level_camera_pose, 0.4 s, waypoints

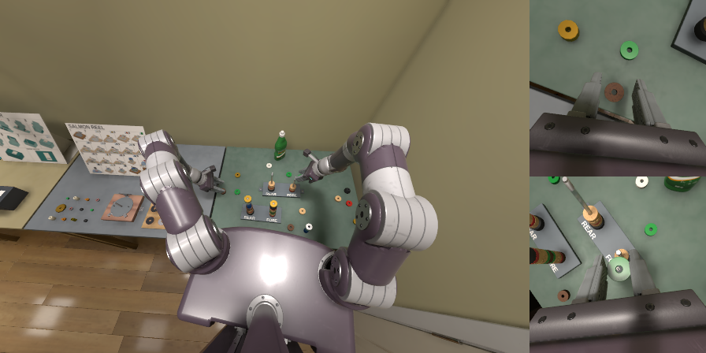R 172 727 443, -44 86 27, 50 -1 86, 33. L -235 850 448, 57 82 10, 17 1 -99, 44. Base. Camera 915, 0 86 52, 100 0 0
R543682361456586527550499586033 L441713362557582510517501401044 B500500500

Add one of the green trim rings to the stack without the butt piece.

R539682363456586527550499586027
